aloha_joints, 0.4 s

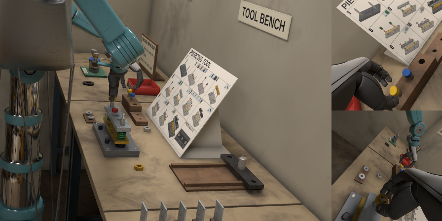R joints 38 26 -83 98 34 -44 11, 327 8 966, 0 0 -100, 42 91 0, 22, tips 15 28 124, 24 65 125, 7 65 125. L joints 38 34 -57 51 74 -28 -25, 525 304 914, 0 0 -100, -91 42 0, 33, tips 15 -22 124, 24 -70 125, 7 -71 125. Torso joints 549. Base. Camera -370 -1679 1520, 46 83 -31, 89 -44 12
[0.659, 0.591, -0.991, 0.884, 1.291, -0.488, -0.444, 0.35, 0.015, -0.022, 0.124, 0.024, -0.070, 0.125, 0.007, -0.071, 0.125, 0.668, 0.456, -1.442, 1.718, 0.594, -0.771, 0.199, 0.23, 0.015, 0.028, 0.124, 0.024, 0.065, 0.125, 0.007, 0.065, 0.125, 0.549, 0.000, 0.000, 0.000]

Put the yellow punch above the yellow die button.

[0.657, 0.541, -0.972, 0.792, 1.352, -0.467, -0.550, 0.22, 0.016, -0.028, 0.124, 0.024, -0.064, 0.125, 0.007, -0.062, 0.125, 0.639, 0.428, -1.456, 1.620, 0.585, -0.696, 0.167, 0.08, 0.017, 0.041, 0.121, 0.023, 0.057, 0.124, 0.006, 0.058, 0.123, 0.549, 0.000, 0.000, 0.000]
